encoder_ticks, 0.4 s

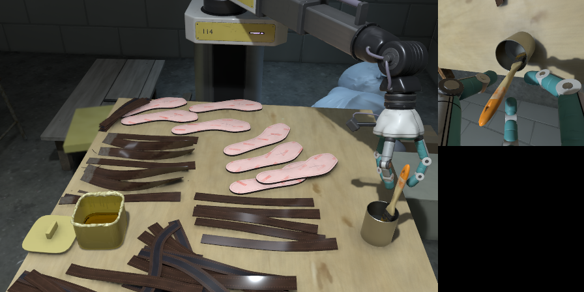R joints -33 166 163 -10 -68 -108, 797 429 142, 40 6 -91, -74 62 -28, 42, tips 0 -30 147, 25 15 146, -25 14 146. Torso joints 467. Camera 1518 137 704, -82 -9 -57, -10 99 0
1677,166,163,1932,1272,820,42,0,-30,147,25,15,146,-25,14,146,467

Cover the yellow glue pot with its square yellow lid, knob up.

1690,139,136,1936,1274,824,48,0,-32,147,28,16,146,-28,16,146,467
